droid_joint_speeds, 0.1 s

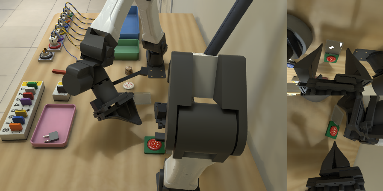R joints 59 21 105 37 46 25, 138 78 68, -48 54 -69, -44 53 72, 0. L joints 97 -16 137 60 96 94, 10 121 36, 10 1 -99, 5 100 1, 72. Camera 153 561 600, -4 -74 -67, -100 4 2

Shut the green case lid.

[0.11, 0.10, 0.04, -0.21, 0.00, 0.12, 1.00, 0.00, 0.00, 0.00, 0.00, 0.00, 0.00, 0.04]
